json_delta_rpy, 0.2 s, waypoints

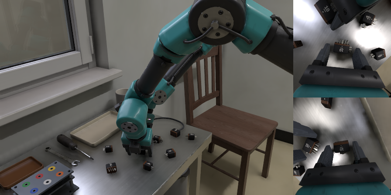R 704 200 782, 20 34 -92, 85 -52 0, 56. L 640 279 783, 11 -39 -92, -96 -28 0, 64. Camera 267 917 1313, 43 -81 -41, -89 -46 -3

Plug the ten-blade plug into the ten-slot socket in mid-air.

{"right": {"position": {"x": 0.5, "y": -0.3, "z": -2.7}, "rotation": {"roll": 0.0, "pitch": 0.0, "yaw": -0.1}, "grip": 0.19}, "left": {"position": {"x": 0.3, "y": -0.4, "z": -3.0}, "rotation": {"roll": 0.0, "pitch": 0.0, "yaw": 0.4}, "grip": 0.28}}
